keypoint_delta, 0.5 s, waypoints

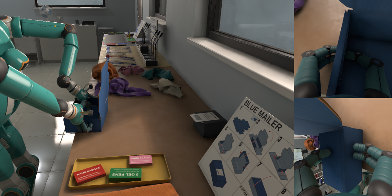R -265 511 996, 29 59 75, 3 78 -62, 51, tips 0 -37 129, 12 31 130, -12 31 129. L -274 564 1232, 67 72 17, 17 7 -98, 5, tips 0 11 127, 12 -10 129, -12 -12 129. Base. Camera 576, 0 38 93, 100 0 0

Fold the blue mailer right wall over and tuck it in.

R502501501503512494502500498t500507500i500501500m500500501 L498507501499501504501502494t500490494i500511495m500509496 B500500500
